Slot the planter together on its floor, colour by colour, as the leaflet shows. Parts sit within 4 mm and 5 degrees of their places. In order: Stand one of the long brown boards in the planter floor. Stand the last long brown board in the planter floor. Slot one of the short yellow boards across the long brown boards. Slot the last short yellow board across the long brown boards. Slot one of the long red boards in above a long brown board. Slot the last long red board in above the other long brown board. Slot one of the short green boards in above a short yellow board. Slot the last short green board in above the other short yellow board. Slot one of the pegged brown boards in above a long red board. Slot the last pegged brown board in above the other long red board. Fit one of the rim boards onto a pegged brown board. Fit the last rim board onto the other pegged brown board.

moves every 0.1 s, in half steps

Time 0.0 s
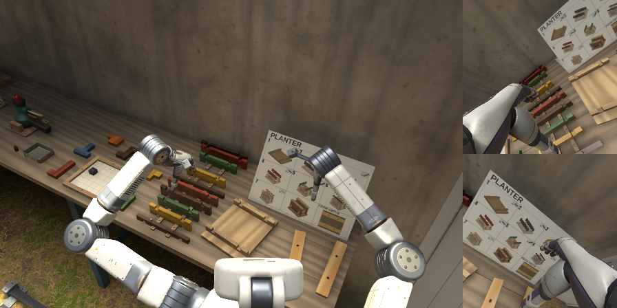C540 R580721474500600500550500586096t515488623i521606624m504606625r487607622l472604602e612705389 L464727487500600500450500413096t515512623i521394624m504394625r487393622l472396602e400726422

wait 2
Li501500500r500511501l500502501
Li502500500m501500500r500542494l502524507
Li502500500m502500500r502564467l506554496
Lr503551448l507561468
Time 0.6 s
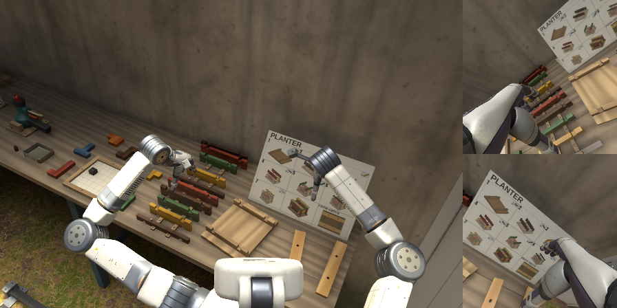C540 R580721474500600500550500586096t515488623i521606624m504606625r487607622l472604602e612705389 L464727487500600500450500413096t515512623i523395624m505394625r488437614l474423609e400726422

Ll504538454
Lr501504479l502511463
Ll500500483
Lr500500495l501500494
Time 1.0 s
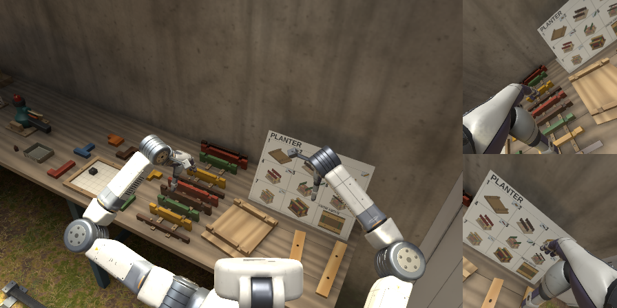C540 R580721474500600500550500586096t515488623i521606624m504606625r487607622l472604602e612705389 L464727487500600500450500413096t515512623i523394624m506394625r490461571l479461562e400726422

Ll500500498
Ri501500500r500489501l500498501 Lr500500498
Ri502500500m501500500r500458494l502476507 Lr500499499
Rm502500500r502437467l506446496
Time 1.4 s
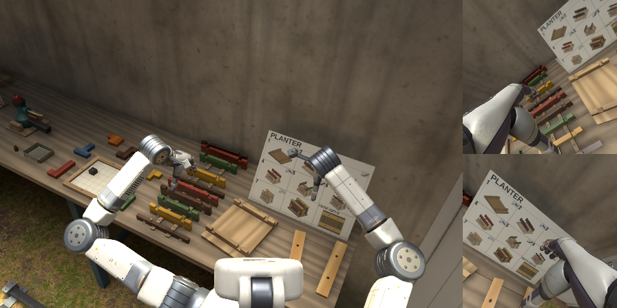C540 R580721474500600500550500586096t515488623i522605624m504606625r487600622l472602603e612705389 L464727487500600500450500413096t515512623i523394624m506394625r490461567l479461560e400726422

Rm502500500r503449447l507439468
Ri501500500r502476456l504462454
Rr501496479l502489463
Rl500500483
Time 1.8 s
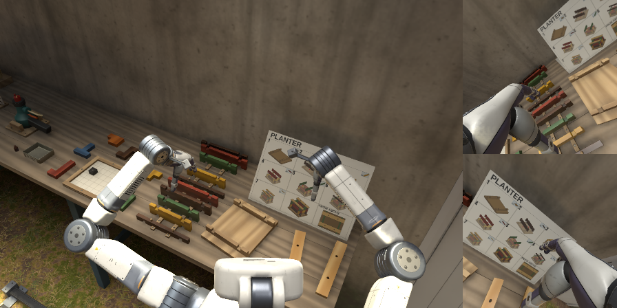C540 R580721474500600500550500586096t515488623i524605624m506606625r490539571l478539565e612705389 L464727487500600500450500413096t515512623i523394624m506394625r490460566l479461560e400726422

Rr500501495l501500494
R500496500r500501496 L500496500e500496500
R500484500e500484500 L500484500e500484500
R500466500e500466500 L500466500e499464498
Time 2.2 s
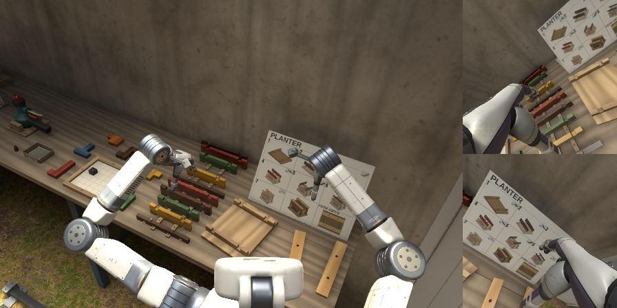C540 R580720474500600500550500586096t515488623i524605624m506606625r490540567l479539559e612704389 L464726487500600500450500414096t515512623i523394624m506394625r490460566l479461560e400725422

R500450500e498452501 L500450500e497440492
R499440498e497444500 L500438500e494418485
R499442498e497448500 L502442499e495422486
R500450500e500452500 L500452500e499444496
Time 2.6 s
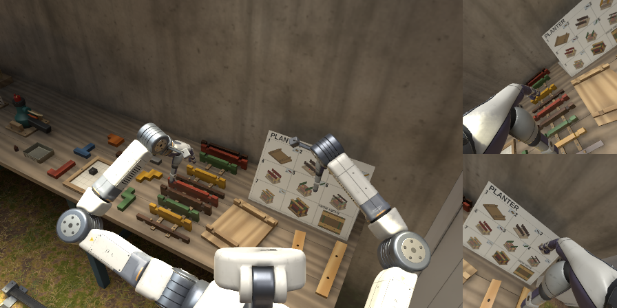C540 R579710474500600500550500586096t515488623i524605624m506606625r490540567l479539559e611694389 L464716487500600500450500413096t515512623i523394624m506394625r490460566l479461560e399711420

R501452502e500452500 L501454502e500452500
R501452502e500452500 L500452503e500452500
R500456500e500456500 L500454500e501456502
R500460500e502458499 L500458500e501466504
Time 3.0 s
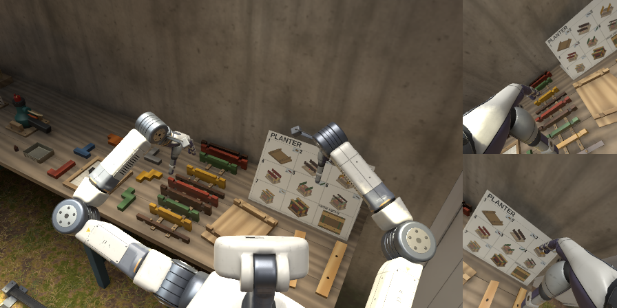C540 R580700474500600500550500586096t515488623i524605624m506606625r490540567l479539559e611685389 L464706487500600500450500413096t515512623i523394624m506394625r490460566l479461560e399701420

R500470500e504462499 L500468500e507498520
R500484500 Le507508520
hold
hold
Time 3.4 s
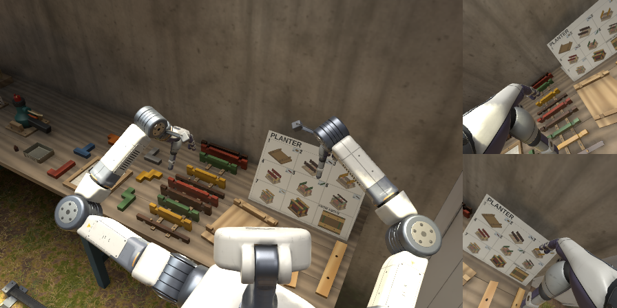C540 R580696474500600500550500586096t515488623i524605624m506606625r490540567l479539559e612680389 L464702487500600500450500414096t515512623i523394624m506394625r490460566l479461560e400701423

hold
hold
hold
B500502499
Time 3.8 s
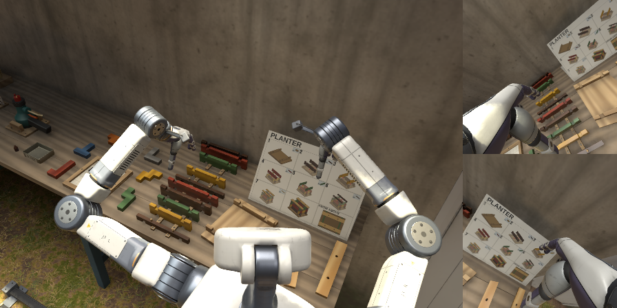C540 R580696474500600500550500586096t515488623i524605624m506606625r490540567l479539559e612680389 L464702487500600500450500413096t515512623i523394624m506394625r490460566l479461560e400701422

B500507497
L500500500 B500515494
B499523491
B498531487
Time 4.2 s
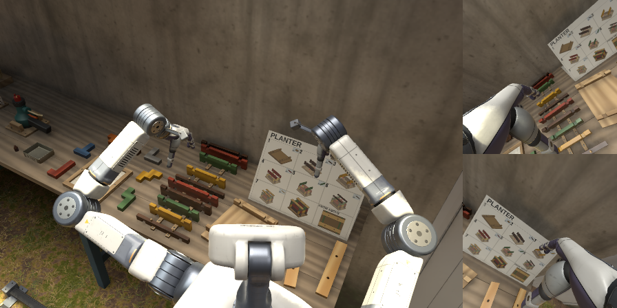C540 R578697475500600500552500586096t515488623i524605624m506606625r490540567l479539559e608680390 L462702490500600500448500414096t515512623i523394624m506394625r490460566l479461560e397701427

B499538484
B498545481
B496551479
B496557476
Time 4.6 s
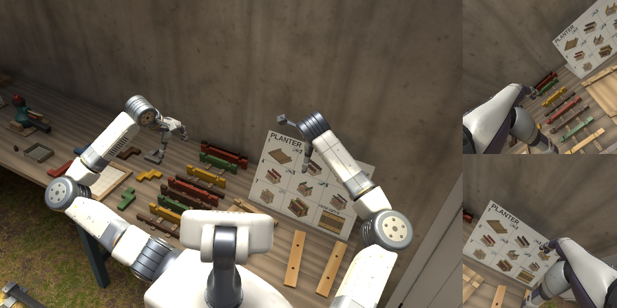C540 R569697480500600500556500583096t515488623i524605624m506606625r490540567l479539559e595680394 L454702501500600500444500417096t515512623i523394624m506394625r490460566l479461560e386701441

B495561475
B492565473
B490568471
B489570470
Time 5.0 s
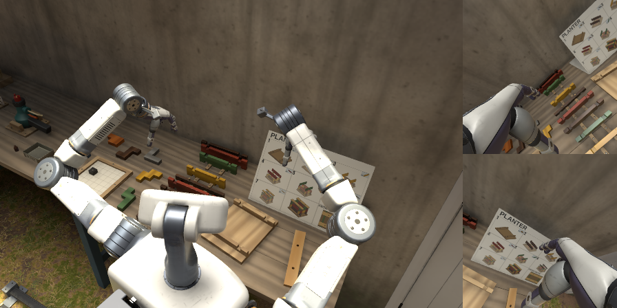C540 R555697487500600500563500578096t515488623i524605624m506606625r490540567l479539559e574680398 L442702517500600500438500422096t515512623i523394624m506394625r490460566l479461560e370701462

B488572470
B486571471
B484571470
B483569471
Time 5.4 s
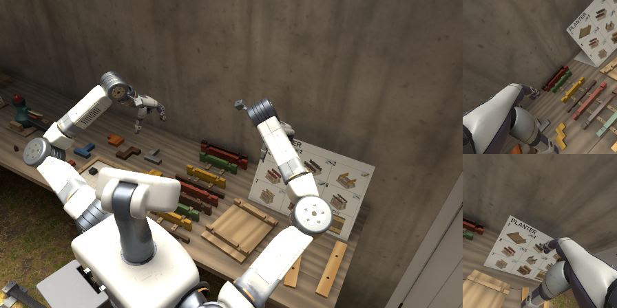C540 R539697494500600500569500572096t515488623i524605624m506606625r490540567l479539559e550680404 L429703534500600500431500428096t515512623i523394624m506394625r490460566l479461560e352701485

B482567471
B482562473
B482558475
B482553477
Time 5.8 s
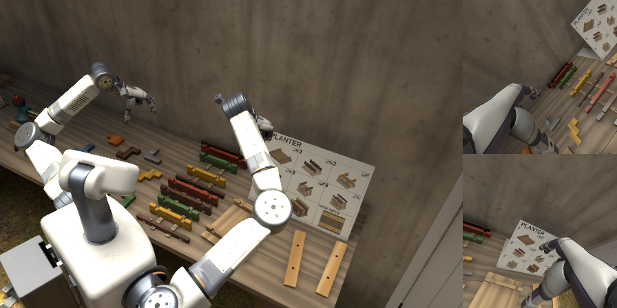C540 R523696499500600500575500566096t515488623i524605624m506606625r490540567l479539559e527680408 L418703548500600500425500434096t515512623i523394624m506394625r490460566l479461560e337701506

B483547479
B484542481
B486535484
B489527488
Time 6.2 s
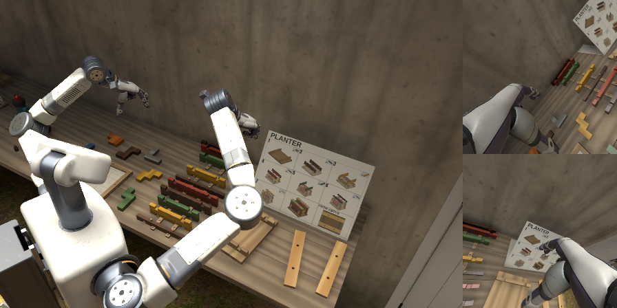C540 R512696502500600500579500562096t515488623i524605624m506606625r490540567l479539559e511680411 L409703557500600500422500438096t515512623i523394624m506394625r490460566l479461560e327701520

B492520491
B494513494
B497506497
hold
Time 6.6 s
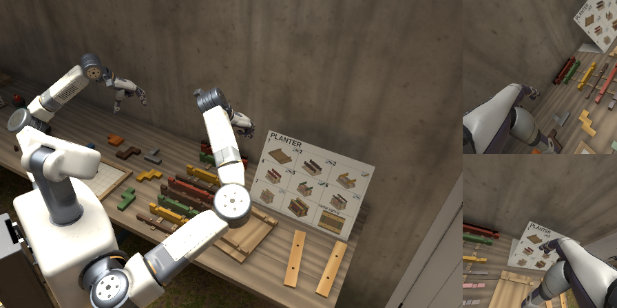C540 R508696503500600500580500560096t515488623i524605624m506606625r490540567l479539559e506680412 L407703560500600500420500440096t515512623i523394624m506394625r490460566l479461560e323701524

hold
hold
hold
hold
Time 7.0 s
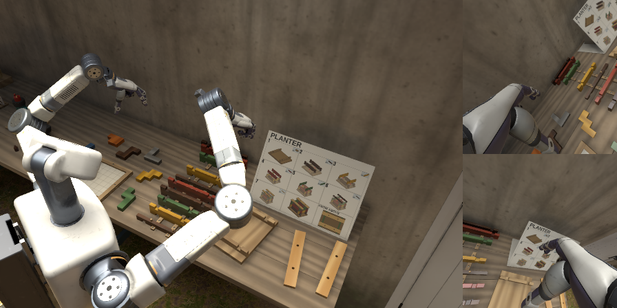C540 R509697503500600500580500560096t515488623i524605624m506606625r490540567l479539559e506680412 L407702559500600500420500440096t515512623i523394624m506394625r490460566l479461560e323701524

hold
hold
hold
R513508491500504500500t500509501i500488501m500491500 L500518500
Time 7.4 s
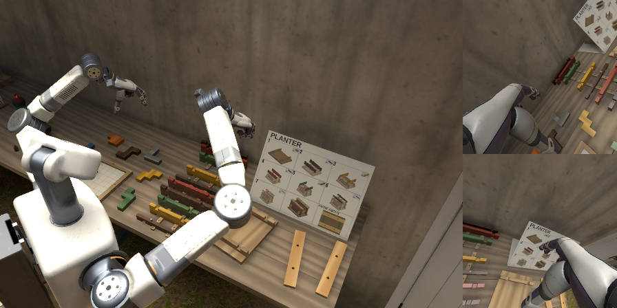C540 R509696503500600500580500560096t515488623i524605624m506606625r490540567l479539559e506680412 L407702559500600500420500439096t515512623i523394624m506394625r490460566l479461560e323701524

R526516481500510500500t500512501i500485501m500488500 L500540500
R550530467500518500500t500513501i500487500m500488500 L507574500
R567540457500524500500t500512500i500489500m500488500 L516598501
R581548445500530500500t500513500i500495500m500488500 L533610501
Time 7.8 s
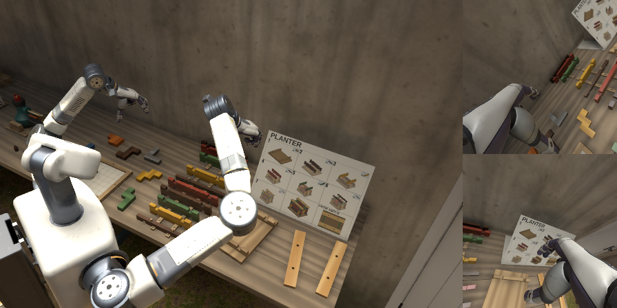C540 R517701497500600500586500552073t515502624i524588625m506592625r490540567l479539559e510683407 L408715560500600500420500440096t515512623i523394624m506394625r490460566l479461560e332723528

R582550439500532500500t500505500i500495500m500489500 L549606500501498502500
R584550438500532500500t500505500i500496500m500495500e533526450 L572592501502496503500
R585552440500532500500t500503500i500498500m500499500e528524450 L592580501502496503500e538508515
R586552441500532500500t501515499i500493500m500495499r500500497l500501499e525524453 L607560505502496503500e569512527
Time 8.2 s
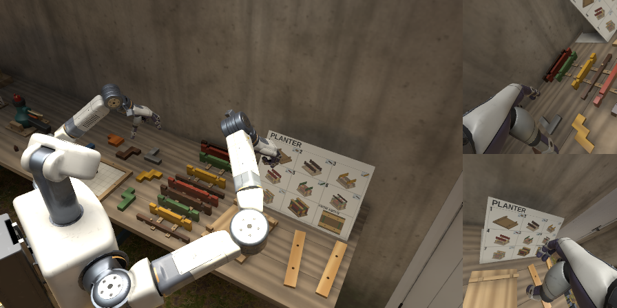C540 R533711485500600500595500532057t515510624i524583625m506583625r490540567l479539559e517689398 L421733560498600501422499438096t515512623i523394624m506394625r490460566l479461560e337731527

R587554440498532501500t500503500i500498500m500497500r500500499l500501500e522526455 L617552505502496503500
R587550440500532500500t500512499i500492500m500493499r500500498l500500499 L619540506502494503500
R586552439500532500500t499494500i500502500m500502500r500500501l500500501 L620540503502494503500
R585552440500532500500 L619538501504496502500
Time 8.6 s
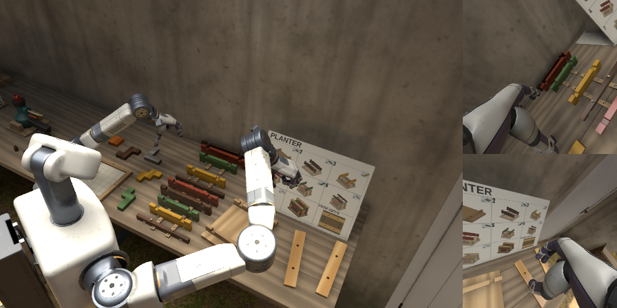C540 R550721473500600500599500511042t515520624i524577626m506577625r490540565l479539559e521694389 L443742561496600502424498435096t515512623i523394624m506394625r490460566l479461560e358737532

R586552439500532500500l500500501 L619540501504496502500
R585552440500532500500 L617540502504496502500
R585552440500534500500e507520473 L618540504502494503500
R585550440499532498500 L618540504502496503500
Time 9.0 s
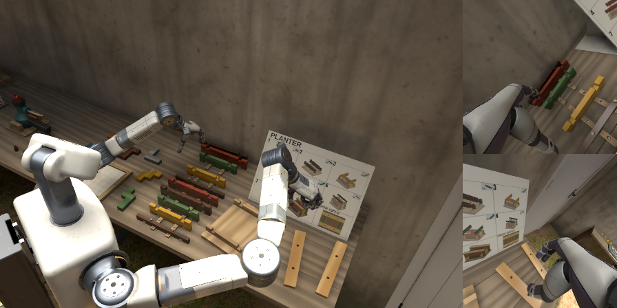C540 R566732461499600500599501489054t515513624i524581625m506581625r490540566l478539559e523699384 L466750561493600503426497433096t515512623i523394624m506394625r490460566l479461560e380741531

R586552439499532498500 L618540504504496502500
R585552440500532500500 L617542502504496502500
R585552440500532500500 L618542504504494502500
R581550442500530500500 L618542504502494503500
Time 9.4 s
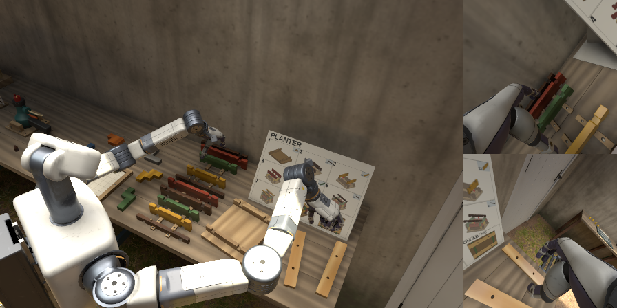C540 R581740450499600500595501470054t515512624i524581625m506581625r490540566l478539559e523704382 L487757561491600505427497431096t515512623i523394624m506394625r490460566l479461560e401740526

R575546447499528498500 L617540505502494503500
R557534459499522498500 L613540503504496502500
R541522471499516498500 L606538503504496502500
R521512485502508499500 L583530502
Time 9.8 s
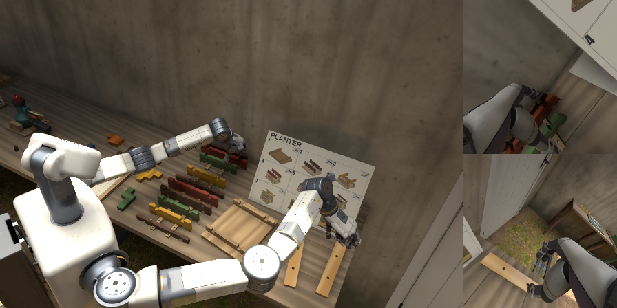C540 R594749441499600500589500454054t515512624i524581625m506581625r490540566l478539559e523706385 L509764562488599506430496429096t515512623i523394624m506394625r490460566l479461560e423733517

L557520504
L528514502502498499500
hold
hold
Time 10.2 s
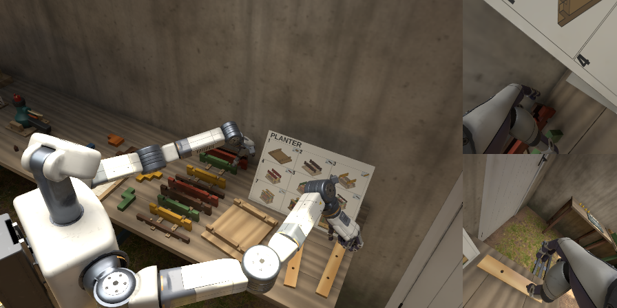C540 R596750439500600501588500452054t515512624i524581625m506581625r490540566l478539559e523707385 L520768562487599507431497428096t515512623i523394624m506394625r490460566l479461560e432727511

hold
hold
L501516502
L500532503
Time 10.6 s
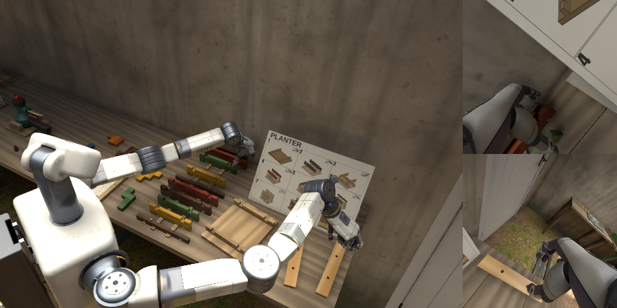C540 R596750439500600500588500452054t515512624i524581625m506581625r490540566l478539559e523707385 L520769562488599507431497428096t515512623i523394624m506394625r490460566l479461560e432728511

L497546502
L493548505
L486534508
L478514511
